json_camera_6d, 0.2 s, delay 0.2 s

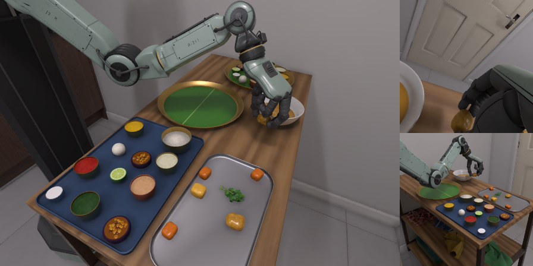R 187 -48 613, -4 76 65, 67 51 -54, 34, tips 19 29 149, 31 83 150, 8 82 150, -14 50 69. Base. Camera 456, 4 -76 -65
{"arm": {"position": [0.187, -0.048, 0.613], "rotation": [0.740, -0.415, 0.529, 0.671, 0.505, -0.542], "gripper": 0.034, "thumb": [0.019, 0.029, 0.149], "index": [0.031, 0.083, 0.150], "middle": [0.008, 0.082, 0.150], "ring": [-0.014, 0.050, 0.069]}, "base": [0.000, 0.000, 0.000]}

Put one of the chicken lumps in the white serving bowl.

{"arm": {"position": [0.251, -0.099, 0.675], "rotation": [0.695, -0.455, 0.557, 0.718, 0.475, -0.508], "gripper": 0.020, "thumb": [0.020, 0.036, 0.148], "index": [0.030, 0.079, 0.150], "middle": [0.008, 0.079, 0.149], "ring": [-0.014, 0.050, 0.069]}, "base": [0.000, 0.000, 0.001]}
